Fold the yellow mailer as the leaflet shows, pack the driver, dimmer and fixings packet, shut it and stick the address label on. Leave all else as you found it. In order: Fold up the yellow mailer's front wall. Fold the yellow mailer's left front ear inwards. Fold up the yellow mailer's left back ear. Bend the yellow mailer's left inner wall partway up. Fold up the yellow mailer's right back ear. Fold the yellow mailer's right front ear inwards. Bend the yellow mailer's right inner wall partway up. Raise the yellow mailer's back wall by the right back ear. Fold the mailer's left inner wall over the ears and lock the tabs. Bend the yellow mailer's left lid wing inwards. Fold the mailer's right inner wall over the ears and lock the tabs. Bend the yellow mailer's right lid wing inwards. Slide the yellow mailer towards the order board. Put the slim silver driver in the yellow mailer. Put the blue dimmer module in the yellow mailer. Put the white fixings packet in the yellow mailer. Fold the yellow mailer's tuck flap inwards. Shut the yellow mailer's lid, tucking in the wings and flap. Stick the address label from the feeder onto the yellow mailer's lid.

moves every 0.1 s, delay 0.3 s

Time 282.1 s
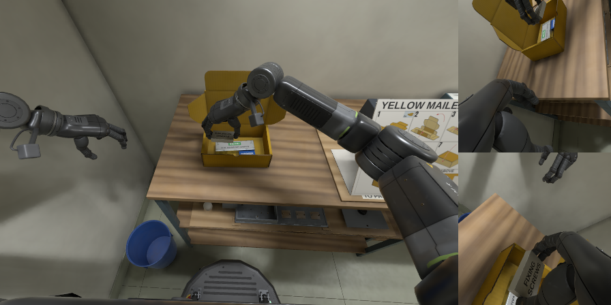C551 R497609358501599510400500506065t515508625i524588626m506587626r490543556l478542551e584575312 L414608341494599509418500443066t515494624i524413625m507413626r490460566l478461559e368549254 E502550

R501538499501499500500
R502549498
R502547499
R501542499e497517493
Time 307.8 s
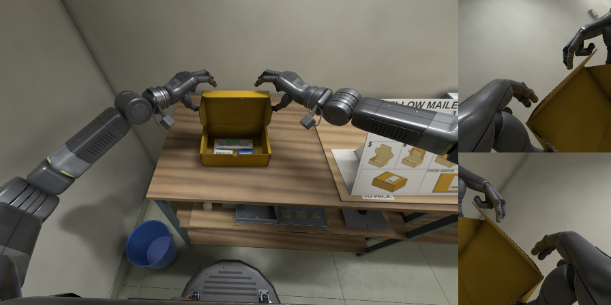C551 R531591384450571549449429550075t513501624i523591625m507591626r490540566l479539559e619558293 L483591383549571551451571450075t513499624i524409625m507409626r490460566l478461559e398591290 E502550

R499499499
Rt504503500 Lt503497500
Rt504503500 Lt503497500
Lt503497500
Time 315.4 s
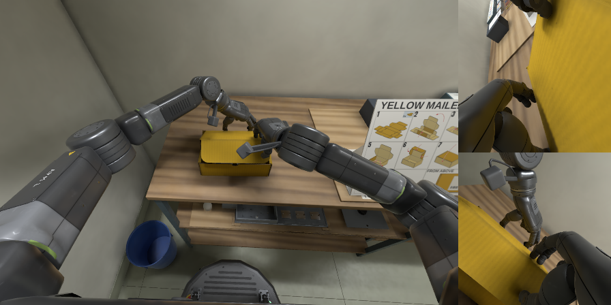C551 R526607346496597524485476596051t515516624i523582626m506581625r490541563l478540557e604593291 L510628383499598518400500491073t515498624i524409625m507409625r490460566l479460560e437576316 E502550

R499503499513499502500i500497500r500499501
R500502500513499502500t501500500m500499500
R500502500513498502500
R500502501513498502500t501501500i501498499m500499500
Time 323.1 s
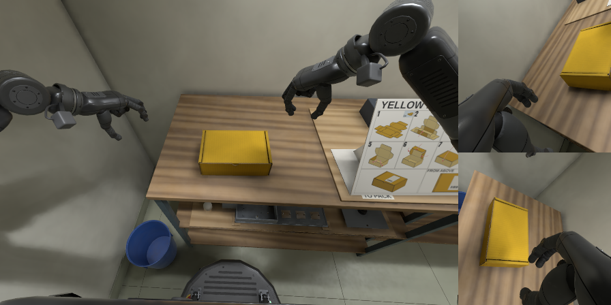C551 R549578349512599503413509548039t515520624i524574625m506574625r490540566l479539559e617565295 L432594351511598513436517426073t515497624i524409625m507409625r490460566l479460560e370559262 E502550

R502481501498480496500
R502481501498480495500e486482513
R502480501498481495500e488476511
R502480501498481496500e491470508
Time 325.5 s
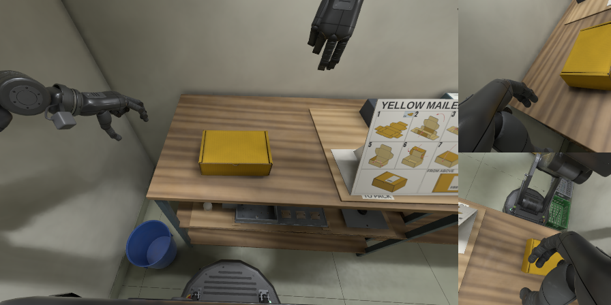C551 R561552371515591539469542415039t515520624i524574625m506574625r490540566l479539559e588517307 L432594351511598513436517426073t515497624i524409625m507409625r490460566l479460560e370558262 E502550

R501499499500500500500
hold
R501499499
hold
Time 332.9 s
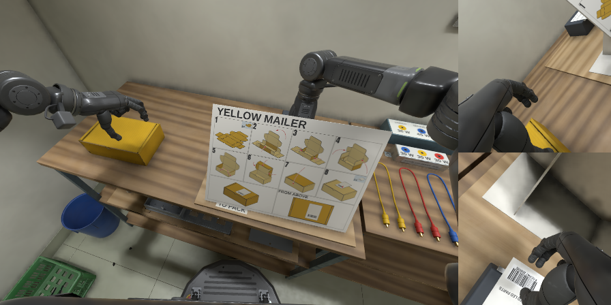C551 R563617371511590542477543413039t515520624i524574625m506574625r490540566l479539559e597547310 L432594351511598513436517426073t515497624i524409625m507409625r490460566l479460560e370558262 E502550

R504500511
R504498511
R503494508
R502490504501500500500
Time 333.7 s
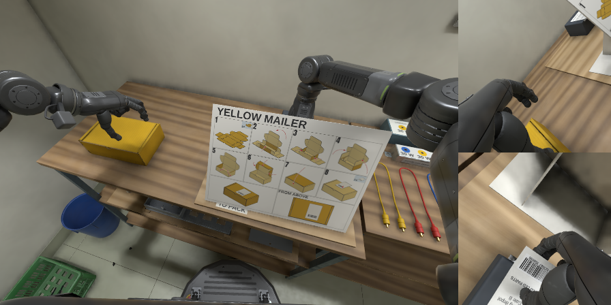C551 R564621377511590542477543413039t515520624i524574625m506574625r490540566l479539559e592550313 L432594351511598513436517426073t515497624i524409625m507409625r490460566l479460560e370558262 E502550

hold
hold
R500500498t500504500i500496500m500496500
R500500497
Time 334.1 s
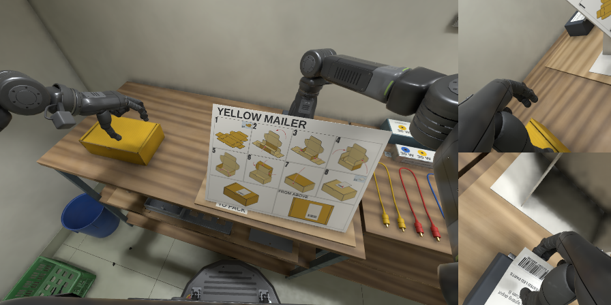C551 R565618378511590542477544413039t515520624i524574625m506574625r490540566l479539559e593548313 L432594351511598513436517426073t515497624i524409625m507409625r490460566l479460560e370558262 E502550

R500500496i500496500m500496500
R500500496t500503500i500496500m500496500
R500500496i500496500m500496500
R499500496t500503500i500496500m500496500
R499500496t500503500i500496500m500496500
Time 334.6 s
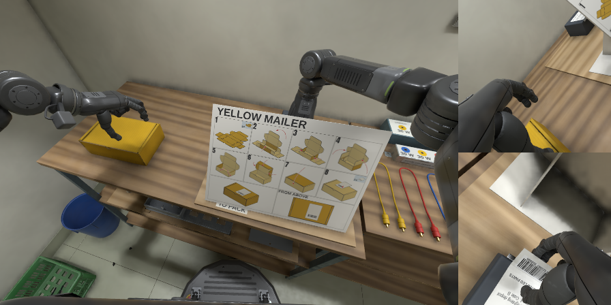C551 R564618377511590542477544413032t515523624i524570625m506570625r490540566l479539559e593548312 L432594351511598513436517426073t515497624i524409625m507409625r490460566l479460560e370558262 E502550

R499500496i500496500m500496500
R500500496t500503500i500495500m500496500
R500500496t500503500i500495500m500496500
R500500496t500503500i500495500m500496500
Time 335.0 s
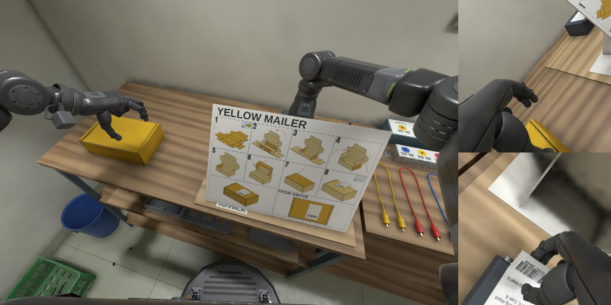C551 R564619376511590542477544413024t515526624i524565625m506565625r490540566l479539559e594548312 L432594351511598513436517426073t515497624i524409625m507409625r490460566l479460560e370558262 E502550

R500499496t500503500i500495500m500496500
R501493499t500503500i500495500m500496500
R502487502t500504500i500495500m500496500
R502483504i500495500m500496500
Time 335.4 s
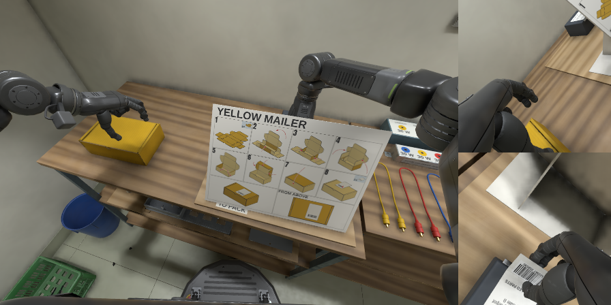C551 R563619375511590542477544413015t515530624i524559625m506560625r490540566l479539559e595548312 L432594351511598513436517426073t515497624i524409625m507409625r490460566l479460560e370558262 E502550

R502482504t500504501i500495500m500496501e495489502
R503481506t499504500m500496500
R504480508t499505500m500496500
R503480509t500506500
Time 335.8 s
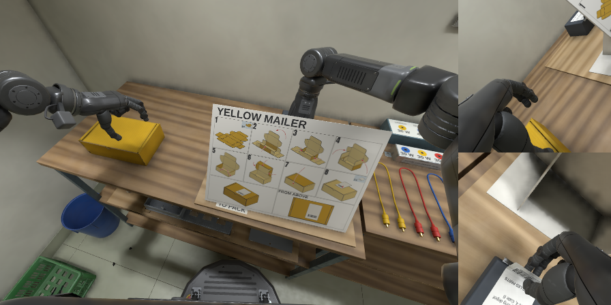C551 R563615375511590542477544413006t516534624i524553626m506555625r490540566l479539559e595547312 L432594351511598513436517426073t515497624i524409625m507409625r490460566l479460560e370558262 E502550

R503478510
R504476510t500502500
R503473508t500505498i499498499m500497499
R503469505t501508497i499496498m499496498r500500498l500500498
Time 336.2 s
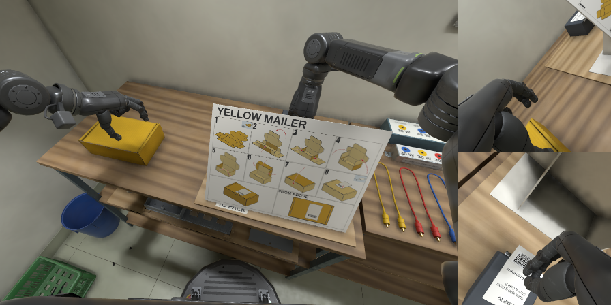C551 R564607379511590542477544413000t515539624i524550626m506551625r490540566l479539559e592543313 L432594351511598513436517426073t515497624i524409625m507409625r490460566l479460560e370558262 E502550

R501468502r500500497l501500497
R502478499t501503499i500498499m500498499
Rr500500497l501501498
Rl500501498
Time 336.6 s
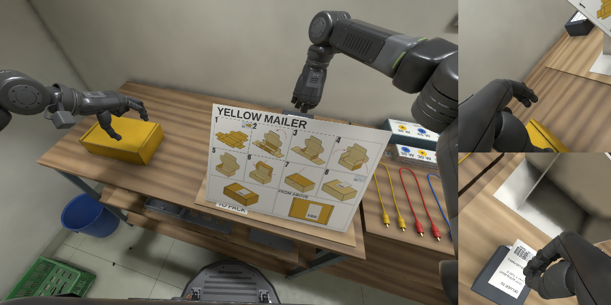C551 R565597382511590542477544413000t515541624i524550625m506550625r490540565l478539559e588539314 L432594351511598513436517426073t515497624i524409625m507409625r490460566l479460560e370558262 E502550

Rt500504499r500501498
hold
R500499499
R500500498t500503499i499499500
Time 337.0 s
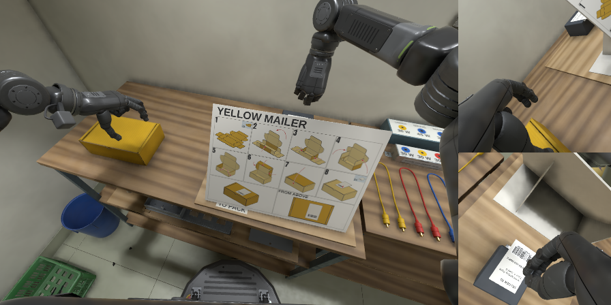C551 R565591382511590542477544413000t515541624i524550625m507550625r490540562l479540556e588537314 L432594351511598513436517426073t515497624i524409625m507409625r490460566l479460560e370558262 E502550

R499505493t500497500i501505501m500505500r500500501l500500501
R498510487500499500500t500487500i502514501m500511500r500499503l500499502e513500494
R498513484t500481500i501521500m501521500r500498504l500499504e515499493
R498513483t500482500i500516500m500517500l500499504
R497514483i498512499m499513500r500500502l500500502
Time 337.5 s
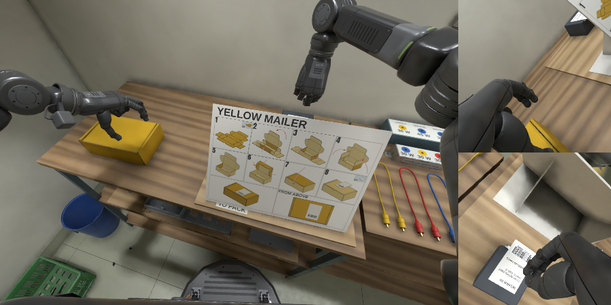C551 R565592382511590542477544413000t515540624i524551626m507551625r490541561l479540555e589537313 L432594351511598513436517426073t515497624i524409625m507409625r490460566l479460560e370558262 E502550

R497514484m499506500l500500501
R497514485r500501501
R497514486
R498514489
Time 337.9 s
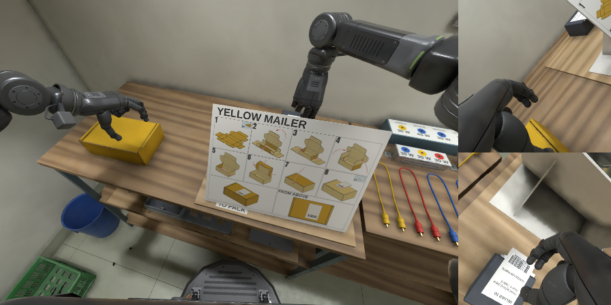C551 R564598376511590543478544413035t515521624i525571626m507571625r491539565l478539559e595538311 L432594351511598513436517426073t515497624i524409625m507409625r490460566l479460560e370558262 E502550

R500515493
R501516497
R501516499
R501516500
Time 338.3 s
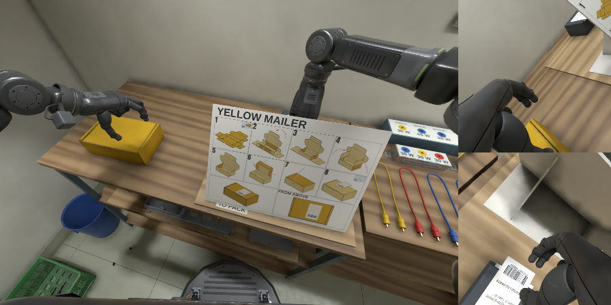C551 R562604370511590543478544413040t515519624i524574625m506574625r491540566l478539559e599540309 L432594351511598513436517426073t515497624i524409625m507409625r490460566l479460560e370558262 E502550

R501517500e498506501
R501517500e497505502
R501519500
R501520501
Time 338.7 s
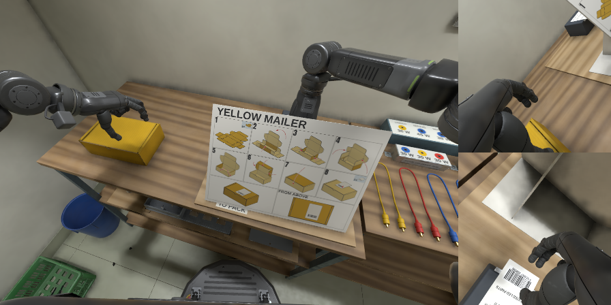C551 R562611370511590542478544413040t515519624i524574625m506574625r491540566l478539559e599544309 L432594351511598513436517426073t515497624i524409625m507409625r490460566l479460560e370558262 E502550

R501517502
R503511506
R504503510
R505499513
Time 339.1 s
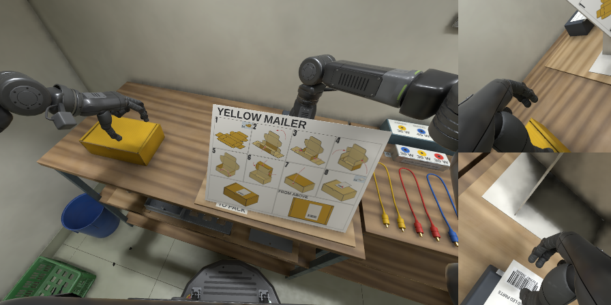C551 R562619371511590542478544413040t515519624i524574625m506574625r491540566l478539559e598547310 L432594351511598513436517426073t515497624i524409625m507409625r490460566l479460560e370558262 E502550

R504498513
R503494509
R502489504
R502486501
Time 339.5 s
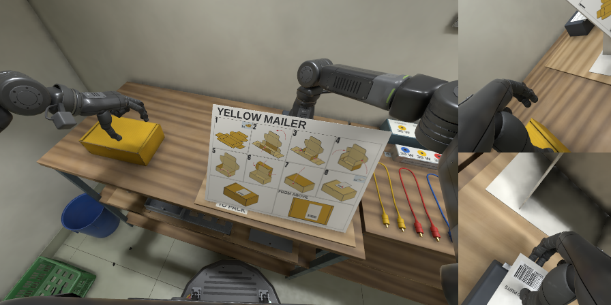C551 R563622375511590542478544413040t515519624i524574625m506574625r491540566l478539559e595550312 L432594351511598513436517426073t515497624i524409625m507409625r490460566l479460560e370558262 E502550

R502486499
R501491499
hold
hold
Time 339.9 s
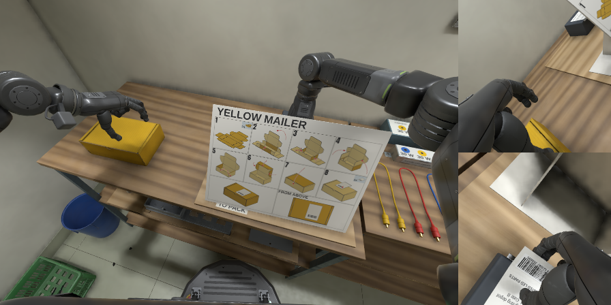C551 R564619377511590542478544413040t515519624i524574625m506574625r491540566l478539559e593549313 L432594351511598513436517426073t515497624i524409625m507409625r490460566l479460560e370558262 E502550

hold
R501500498t500503500i500498500m500497500
R500500496t500506500i500496500m500495500
R500500496
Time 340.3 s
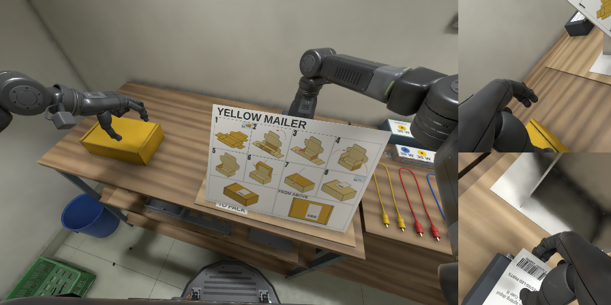C551 R564617377511590542478544413040t515519624i524574625m506574625r491540566l478539559e593548313 L432594351511598513436517426073t515497624i524409625m507409625r490460566l479460560e370558262 E502550

R500500496t500504500i500496500m500495500
R500500496t500504500i500496500m500495500
R500500496t500504500i500496500m500495500
R500500496t500504500i500496500m500495500
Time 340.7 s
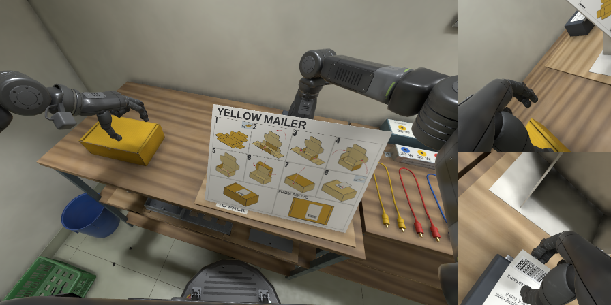C551 R564618377511590542478544413033t515523624i524571625m506571625r491540566l478539559e594548312 L432594351511598513436517426073t515497624i524409625m507409625r490460566l479460560e370558262 E502550

R501500496t500504500i500496500m500495500
R501500496t500504500i500496500m500495500
R500500497t500504500i500496500m500495500e500497500
R500500496t500504500i500496500m500495500
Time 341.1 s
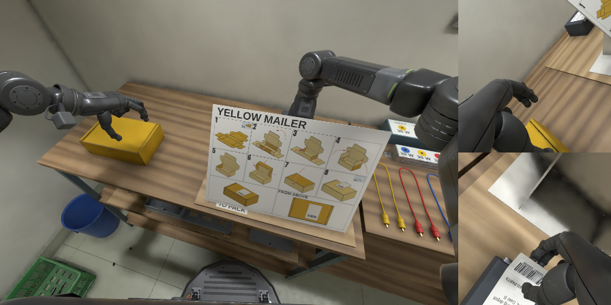C551 R564618376511590542478544413023t515528624i524567625m506565625r491540566l478539559e595548312 L432594351511598513436517426073t515497624i524409625m507409625r490460566l479460560e370558262 E502550

R500500496t500504500i500496500m500495500
Rt500504500i500496500m500495500
Rt500504500i500496500m500495500
Rt500504500i500496500m500495500
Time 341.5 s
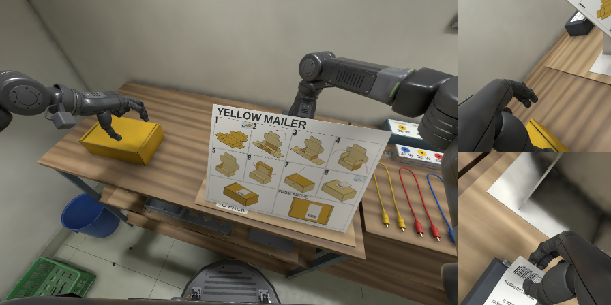C551 R563618374511590542478544413011t515533624i524561625m506558625r491540566l478539559e595547311 L432594351511598513436517426073t515497624i524409625m507409625r490460566l479460560e370558262 E502550

Rt500504500i500496500
Rt500501500i500495500
Ri500495500m500499499
Rt500507498i499499499m500495498
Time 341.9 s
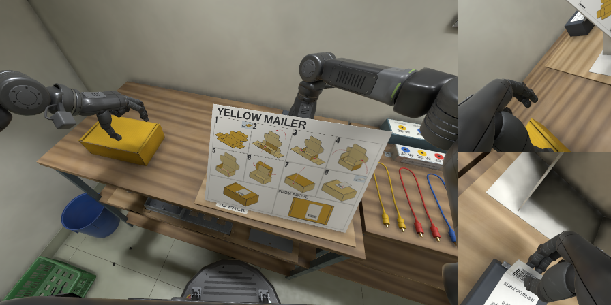C551 R563618374511590543478544413002t515537624i524557625m506553626r491540566l478539559e596547311 L432594351511598513436517426073t515497624i524409625m507409625r490460566l479460560e370558262 E502550

Rt501514495i499497497m499493496r499500497l501500497
Rt502519493i498495497m499491495
R501497500t501517493r500500497
R501491501r500500497l501501497
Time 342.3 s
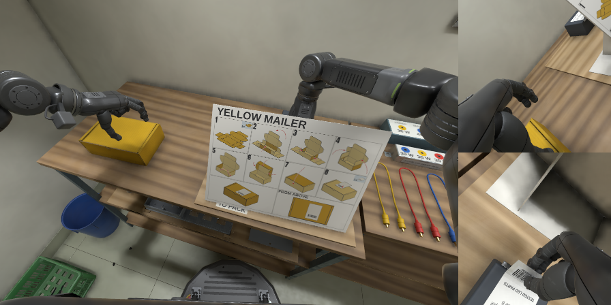C551 R563618374511590542478544413000t515538625i524552625m506551626r491540566l478539559e596547311 L432594351511598513436517426073t515497624i524409625m507409625r490460566l479460560e370558262 E502550

R501486502m499491495
R501485503r500500497
R502485504r500501497l500500498
R502485505
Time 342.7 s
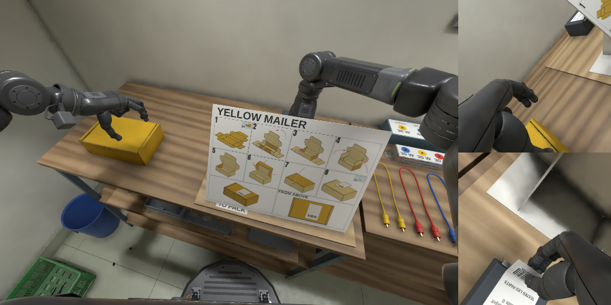C551 R563618374511590542478544413000t515540624i523552624m507551625r490540563l479539557e595547311 L432594351511598513436517426073t515497624i524409625m507409625r490460566l479460560e370558262 E502550

R503484506r500501497l500500498
R503483508
R503482508
R503481508r499501499l500501499
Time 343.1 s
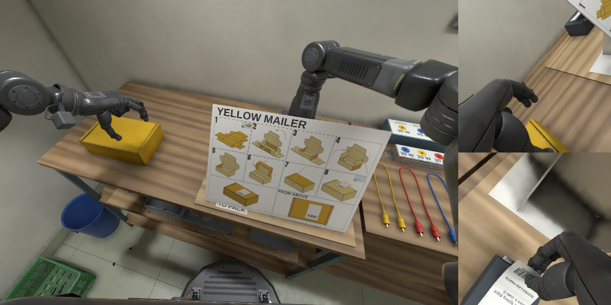C551 R564612376511590542478544413000t516541624i523552625m507550625r490541559l479540553e594545312 L432594351511598513436517426073t515497624i524409625m507409625r490460566l479460560e370558262 E502550

R504480508
R503477507e489488504
R503473505
R502469501
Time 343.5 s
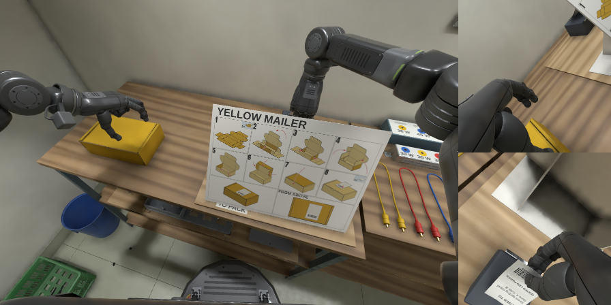C551 R565605380511590542478544413000t516541624i523552625m507550625r490541557l479540552e591543313 L432594351511598513436517426073t515497624i524409625m507409625r490460566l479460560e370558262 E502550

R501473499
R501485499
R501496499
hold
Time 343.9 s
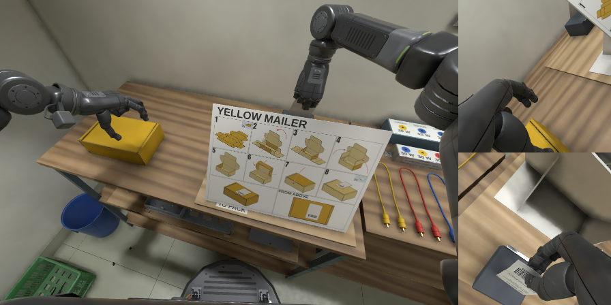C551 R565594382511590542478544413000t516541624i523552625m507550625r490542556l478541551e588537313 L432594351511598513436517426073t515497624i524409625m507409625r490460566l479460560e370558262 E502550

hold
hold
hold
hold
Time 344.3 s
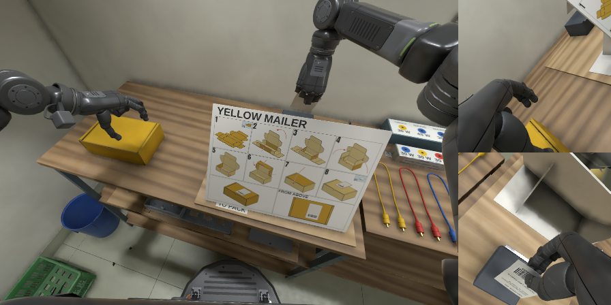C551 R565590382511590542478544413000t516541624i523552625m507550625r490542556l478541551e588536313 L432594351511598513436517426073t515497624i524409625m507409625r490460566l479460560e370558262 E502550

hold
hold
R502482498
R501465498
R501453499
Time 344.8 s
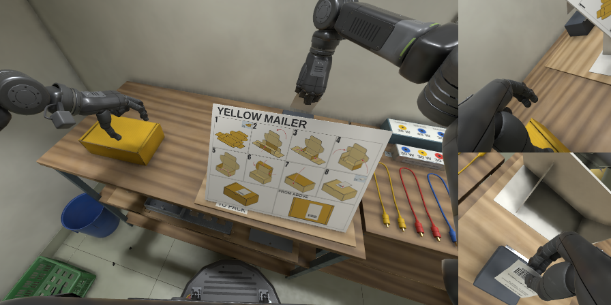C551 R565591382511590542478544413000t516541624i523552625m507550625r490542556l478541551e588536313 L432594351511598513436517426073t515497624i524409625m507409625r490460566l479460560e370558262 E502550

R500455498e487478499
R500456499
R501459499
R501473499
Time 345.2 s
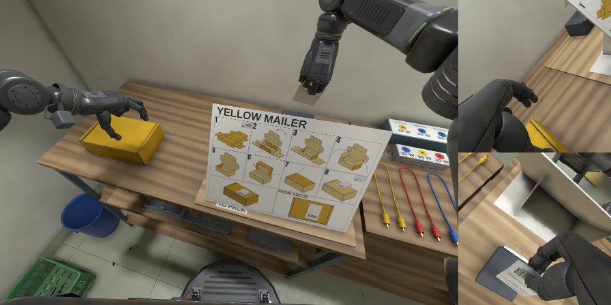C551 R565579382511590542478544413000t516541624i523552625m507550625r490542556l478541551e586531313 L432594351511598513436517426073t515497624i524409625m507409625r490460566l479460560e370558262 E502550

Rt500515494i500496498r500501499l500501500
hold
hold
hold
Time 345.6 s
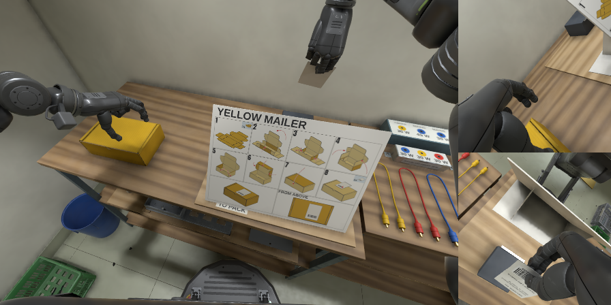C551 R565565382511590542478544413000t516541624i523552625m507550625r490542556l478541551e581525313 L432595351511598513436517426073t515497624i524409625m507409625r490460566l479460560e370558262 E502550

hold
B500504499
B500509498
B500516496
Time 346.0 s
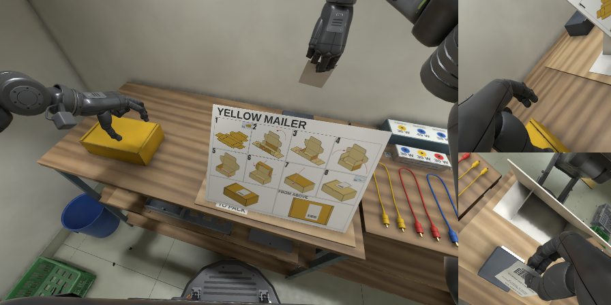C551 R565565382511590542478544413000t515541624i524552624m507550625r490543556l478542551e580525313 L432594351511598513436517426073t515497624i524409625m507409625r490460566l479460560e370558262 E502550

B500523495
B501530493
B501536491
B501541490
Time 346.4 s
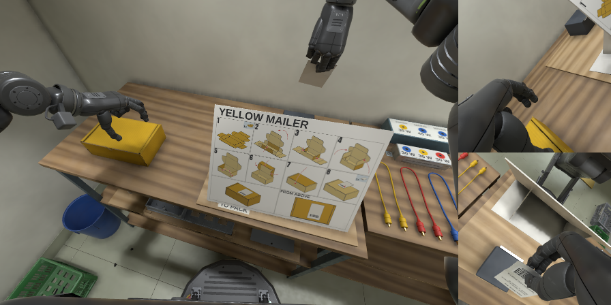C551 R565565382511590542478544413000t515541624i524552624m507550625r490543556l478542551e579525313 L432594351511599513436517426073t515497624i524409625m507409625r490460566l479460560e369558262 E502550

B500545489
B501549488
B501554487
B501558486
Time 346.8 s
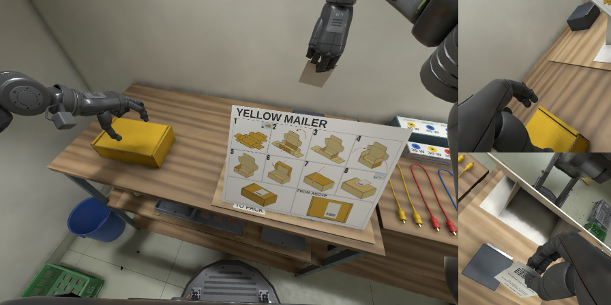C551 R565565382511590542478544413000t515541624i524552624m507550625r490543556l478542551e580525313 L432594351511598513436517426073t515497624i524409625m507409625r490460566l479460560e369558262 E502550

B501560485
B502562485
B502564485
B501564485
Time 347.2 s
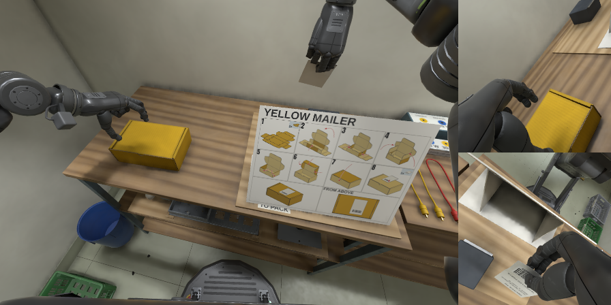C551 R565565382511590542478544413000t515541624i524552624m507550625r490543556l478542551e580525313 L432594351511598513436517426073t515497624i524409625m507409625r490460566l479460560e369558262 E502550

B501564484
B502563484
B502562485
B501559486
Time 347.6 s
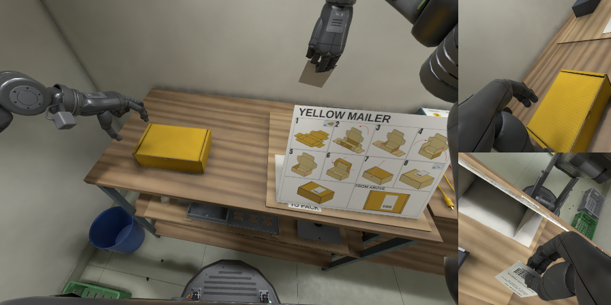C551 R565565382511590542478544413000t515541624i524552624m507550625r490543556l478542551e580525313 L432595351511598513436517426073t515497624i524409625m507409625r490460566l479460560e370558262 E502550

B501557486
B501553487
B501549488
B501545489
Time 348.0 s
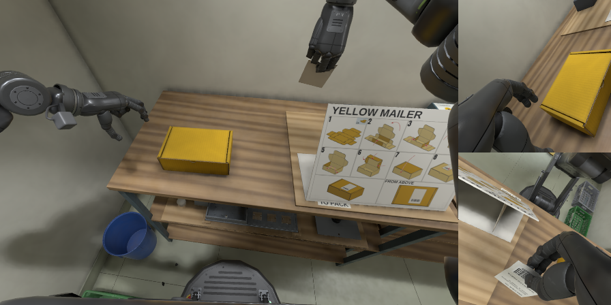C551 R566564382511590542478544413000t515541624i524552624m507550625r490543556l478542551e578525312 L433595351511598513436517426073t515497624i524409625m507409625r490460566l479460560e367558263 E502550

B501540490
B500534492
B500528494
B500521495
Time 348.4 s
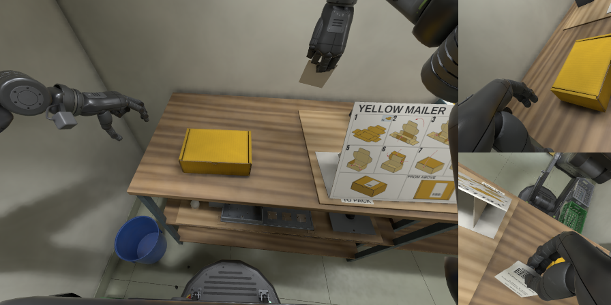C551 R566564382511590542478544413000t515541624i524552624m507550625r490543556l478542551e581525313 L433594351511598513436517426073t515497624i524409625m507409625r490460566l479460560e370558262 E502550

B500515496
B500508498
hold
hold
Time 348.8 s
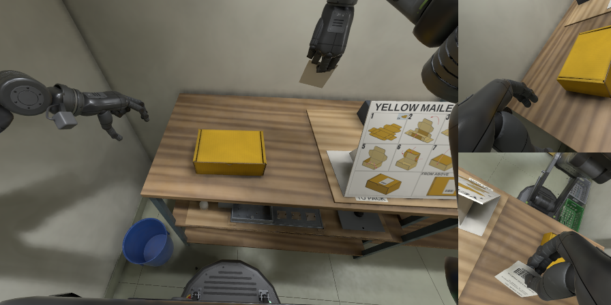C551 R566564382511590542478544413000t515541624i524552624m507550625r490543556l478542551e582525313 L433594351512598513436518426073t515497624i524409625m507409625r490460566l479460560e371558262 E502550

hold
hold
Ri499497499m499491495
hold
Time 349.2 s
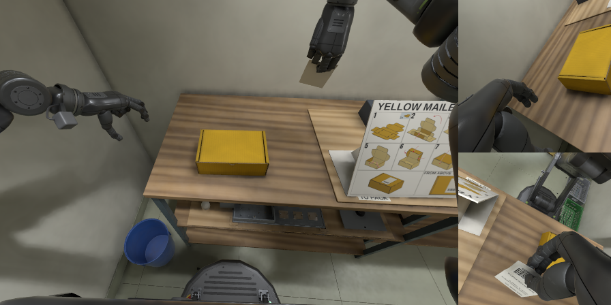C551 R566565382511590542478544413000t515541624i524552624m507550625r490543556l478542551e581525313 L433594351511598513435517426073t515497624i524409625m507409625r490460566l479460560e370558262 E502550

hold
hold
hold
R484511494504498499500
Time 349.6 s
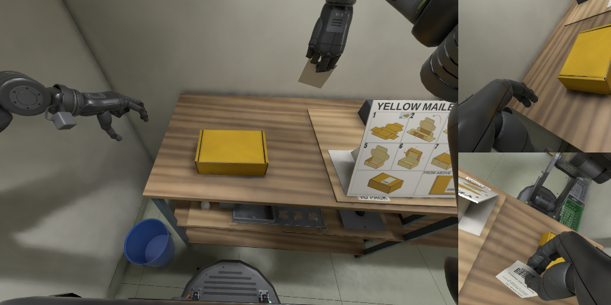C551 R565564382511590542478544413000t516541624i523553625m507550625r490543556l478542551e581525313 L432595351511598513436517426073t515497624i524409625m507409625r490460566l479460560e370558262 E502550

R465523489507496498500
R455530485509494498500
R455529485509494499500e509504498
R456529485509494499500e503504500
